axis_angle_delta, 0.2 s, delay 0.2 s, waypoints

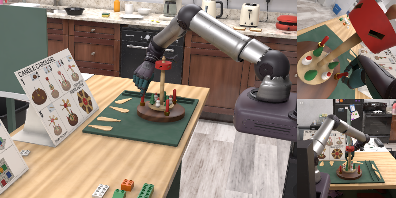R 594 -201 97, 17 6 -98, -1 100 6, 2, tips 15 35 124, 16 59 125, 7 45 63, -11 43 56, -22 42 51. Base. Camera -16 1450 689, 31 -89 -33, -94 -35 4

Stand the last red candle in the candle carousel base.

position: 0.0 0.0 -0.1; rotation: 0.23 0.97 -0.05 0.1; gripper: 5.3; thumb: 0.0 -3.9 0.1; index: -0.2 3.8 0.1; middle: 0.0 -0.1 0.8; ring: 0.0 -0.1 0.5; little: 0.1 -0.2 0.4
base: 0.0 0.0 0.0
